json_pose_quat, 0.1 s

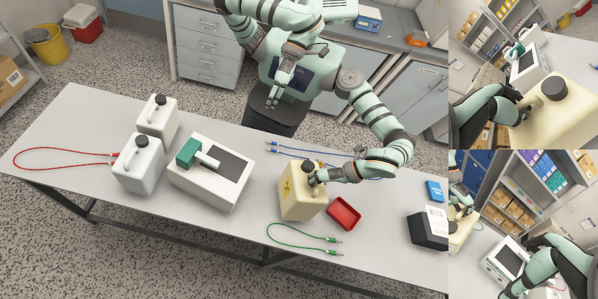R 456 23 377, 0 0 -100, 100 0 0, 81, tips 13 -10 103, 20 89 104, 5 90 105. L 552 263 196, 0 -1 -100, -50 87 -1, 0, tips 14 -45 100, 20 -49 103, 4 -41 101. Base. Camera 991 81 853, -50 -18 -85, -48 87 11
{"right": {"position": [0.456, 0.023, 0.377], "rotation": [0.001, -0.707, -0.707, 0.002], "gripper": 0.081, "thumb": [0.013, -0.010, 0.103], "index": [0.020, 0.089, 0.104], "middle": [0.005, 0.090, 0.105]}, "left": {"position": [0.552, 0.263, 0.196], "rotation": [0.001, 0.257, -0.966, 0.004], "gripper": 0.000, "thumb": [0.014, -0.045, 0.100], "index": [0.020, -0.049, 0.103], "middle": [0.004, -0.041, 0.101]}, "base": [0.000, 0.000, 0.000]}

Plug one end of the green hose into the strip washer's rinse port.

{"right": {"position": [0.455, 0.022, 0.377], "rotation": [0.001, -0.707, -0.707, 0.001]}, "left": {"position": [0.562, 0.267, 0.197], "rotation": [-0.001, 0.257, -0.966, 0.004], "thumb": [0.021, -0.076, 0.073], "index": [0.016, -0.029, 0.093], "middle": [0.004, -0.028, 0.092]}}
